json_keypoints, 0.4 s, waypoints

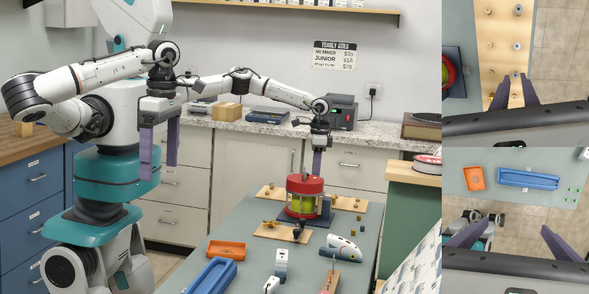R 320 -340 271, 0 0 -100, 0 -100 0, 128. L 544 472 61, 0 0 -100, -21 98 0, 26. Base. Camera 877 -1585 654, -31 92 -23, 94 33 5
{"right": {"points": [319.9, -339.3, 391.4, 320.3, -265.7, 271.2, 320.1, -413.7, 271.6]}, "left": {"points": [543.6, 472.4, 181.0, 538.6, 494.3, 60.9, 548.4, 449.7, 61.1]}, "base": [0.0, 0.0, 0.000]}

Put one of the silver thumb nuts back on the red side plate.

{"right": {"points": [319.8, -339.4, 391.3, 320.1, -265.8, 271.1, 319.9, -413.8, 271.5]}, "left": {"points": [543.1, 472.1, 151.0, 538.4, 494.2, 30.9, 548.2, 449.7, 31.0]}}
